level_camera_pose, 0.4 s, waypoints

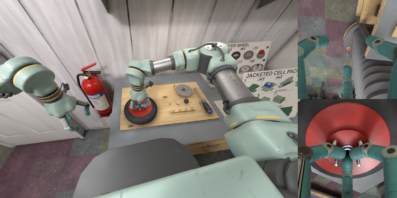R -51 486 362, -1 100 1, 27 1 -96, 8, tips 0 -12 131, 10 7 131, -10 6 131. L -314 406 230, 0 100 1, 70 -1 71, 70, tips 0 43 147, 37 -21 147, -37 -21 147. Base. Head -13 49. Camera 556, 0 76 65, 100 0 0
R487622341499600501527501404008t500500500i500500500m500500500 L421602307500600501570499571070t500500500i500500500m500500500 B500500500 E500500

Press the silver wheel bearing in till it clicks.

R488627340500600500527500404012t500499502i502500503m499500502 L421602308501600501570499571070m501500499
